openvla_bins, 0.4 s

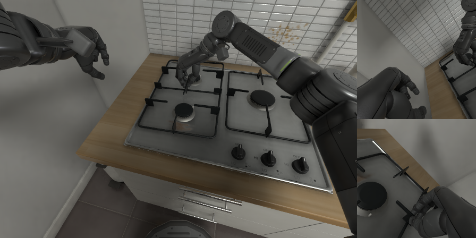R 33 -133 598, -1 63 78, -100 -6 3, 0, tips 17 43 123, 21 56 125, 5 54 124, -13 52 120, -28 53 110. L -189 -128 395, 5 34 94, -13 93 -33, 14, tips 15 -26 124, 15 -67 125, 7 -43 74, -10 -40 66, -22 -40 59. Base. Head 0 45. Camera 610, 0 -64 -76

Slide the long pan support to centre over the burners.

129 129 127 128 132 132 0 128 128 128 128 128 128 128 128 128 128 128 128 128 128 128 128 128 128 128 128 128 38 128 128 128 128 128 128 128 128 128 128 128 128 128 128 128 128 128 128 128 128
